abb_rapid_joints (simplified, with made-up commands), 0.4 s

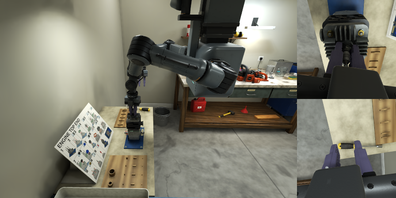R joints 98 74 -97 118 -80 13 46, 399 -326 301, -1 26 -97, 100 0 -1, 30. L joints 111 3 -125 99 -54 15 -98, 440 2 232, 0 0 -100, 98 -22 0, 18. Torso joints 722. Base. Camera 326 835 772, 1 -89 -46, -100 -2 0
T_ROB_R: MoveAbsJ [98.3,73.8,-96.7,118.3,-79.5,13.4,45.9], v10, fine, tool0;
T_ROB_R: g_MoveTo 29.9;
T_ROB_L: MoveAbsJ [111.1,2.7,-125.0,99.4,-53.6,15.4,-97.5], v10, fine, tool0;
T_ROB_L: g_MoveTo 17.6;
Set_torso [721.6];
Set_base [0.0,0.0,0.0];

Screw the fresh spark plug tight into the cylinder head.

T_ROB_R: MoveAbsJ [98.3,73.8,-96.8,118.4,-79.5,13.4,45.9], v10, fine, tool0;
T_ROB_L: MoveAbsJ [113.4,1.0,-128.0,100.1,-49.9,17.0,-118.5], v30, fine, tool0;
T_ROB_L: g_MoveTo 9.6;
Set_base [0.0,-0.1,0.0];
